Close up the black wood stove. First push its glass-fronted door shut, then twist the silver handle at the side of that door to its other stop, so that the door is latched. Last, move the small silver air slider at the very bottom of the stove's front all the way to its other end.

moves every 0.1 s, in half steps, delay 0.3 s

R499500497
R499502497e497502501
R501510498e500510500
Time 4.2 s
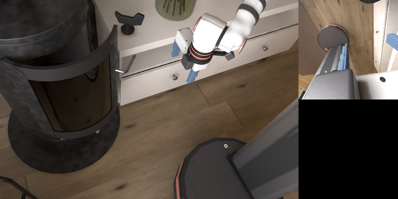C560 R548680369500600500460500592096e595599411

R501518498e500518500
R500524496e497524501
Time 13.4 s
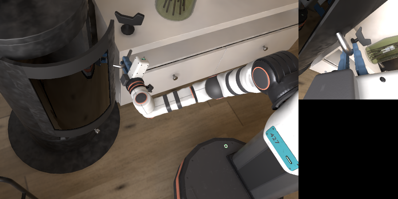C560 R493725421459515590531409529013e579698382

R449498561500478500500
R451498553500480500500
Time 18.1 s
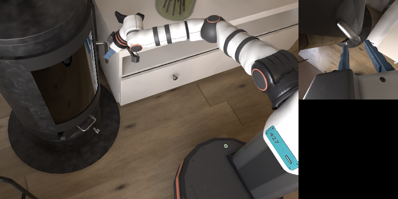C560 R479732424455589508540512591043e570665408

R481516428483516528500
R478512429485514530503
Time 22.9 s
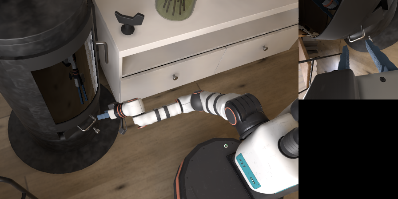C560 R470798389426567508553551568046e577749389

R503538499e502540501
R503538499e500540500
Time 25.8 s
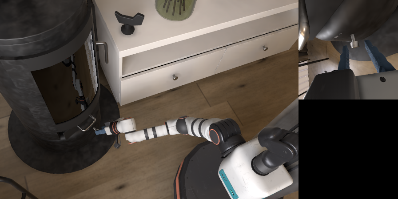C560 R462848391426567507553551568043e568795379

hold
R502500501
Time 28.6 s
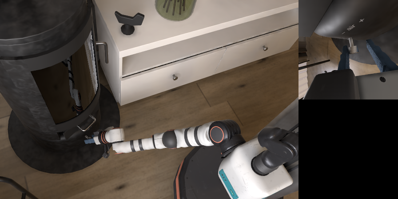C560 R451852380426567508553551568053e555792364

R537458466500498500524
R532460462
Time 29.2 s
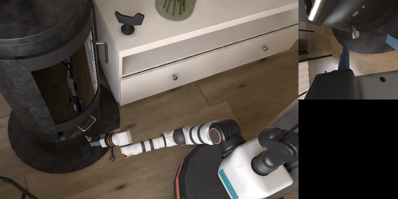C560 R460842373426567509554550568096e568799371

hold
hold
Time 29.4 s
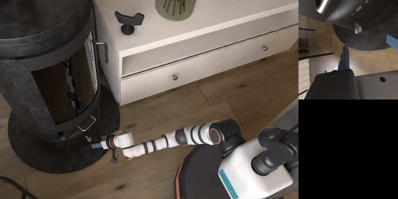C560 R462840370426567508554551568096e569800371

hold
hold
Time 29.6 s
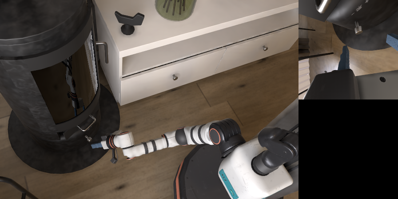C560 R462840370426567508553551568096e569800371

hold
hold
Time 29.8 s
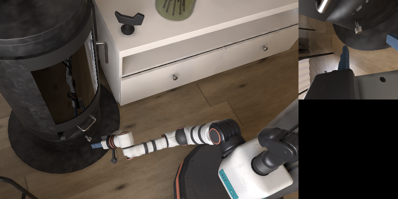C560 R462840370426567508553551568096e569800371

hold
hold
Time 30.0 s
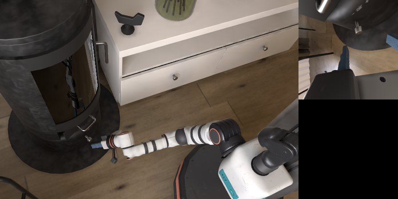C560 R462840370426567508553551568096e569800371

hold
hold
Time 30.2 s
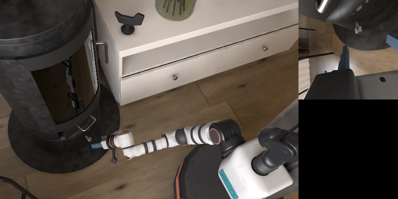C560 R462840370426567508553551568096e569800371

done
